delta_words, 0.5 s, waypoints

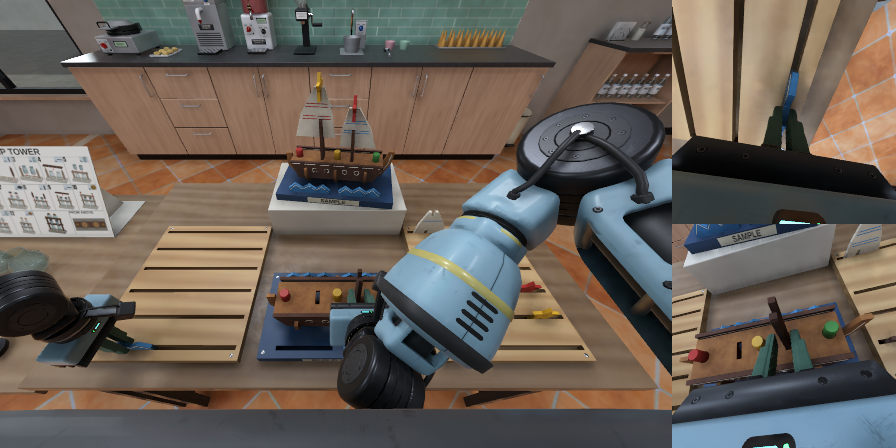R 46 431 207, 0 63 78, 100 0 1, 19. L -447 526 143, -1 100 0, 0 0 -100, 7. Base. Head 0 47. Camera 545, 0 73 68, 100 0 0

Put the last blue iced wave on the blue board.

R up 12 near 13 tipaway 0 L up 21 tipaway 0 close 7 B500500500
